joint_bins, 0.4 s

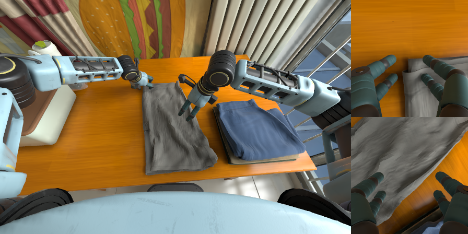R joints 74 42 -77 118 75 -81 102, 438 -59 108, 18 25 -95, 88 -48 4, 84, tips 18 -50 131, 19 50 131, -19 52 131, -19 -52 131. L joints 96 31 -121 80 74 -42 152, 644 168 26, 50 -6 -86, -1 -100 7, 42, tips 19 29 131, 19 -30 131, -19 -29 131, -19 29 131. Torso joints 599. Base. Head 0 58. Camera 122 0 535, 53 0 -85, 0 -100 0

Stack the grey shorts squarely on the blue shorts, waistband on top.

124 111 130 101 100 140 167 160 128 132 128 128 124 128 128 125 128 128 131 128 128 128 128 128 128 128 128 97 128 128 128 128 128 128 128 128 128 128 128 128 128 128 128 128 128 128
